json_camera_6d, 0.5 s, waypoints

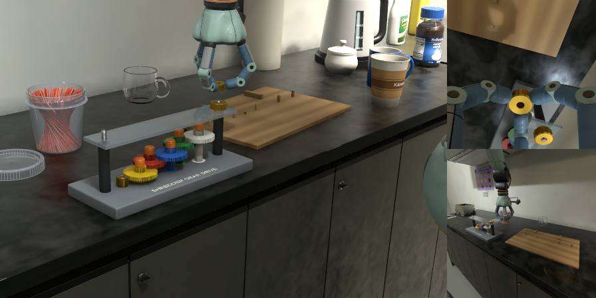R -10 -110 1269, -3 94 35, 59 30 -75, 24, tips 0 -21 132, 17 9 131, -17 9 132. Base. Camera 447, 3 -94 -34
{"arm": {"position": [-0.010, -0.110, 1.269], "rotation": [0.804, -0.183, 0.566, 0.593, 0.297, -0.748], "gripper": 0.024, "thumb": [0.000, -0.021, 0.132], "index": [0.017, 0.009, 0.131], "middle": [-0.017, 0.009, 0.132]}, "base": [0.000, 0.000, 0.000]}

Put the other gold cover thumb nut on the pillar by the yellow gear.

{"arm": {"position": [-0.058, -0.100, 1.192], "rotation": [0.539, -0.270, 0.798, 0.842, 0.213, -0.496], "gripper": 0.009, "thumb": [0.000, -0.016, 0.130], "index": [0.010, 0.005, 0.127], "middle": [-0.010, 0.005, 0.127]}, "base": [0.000, 0.000, 0.000]}
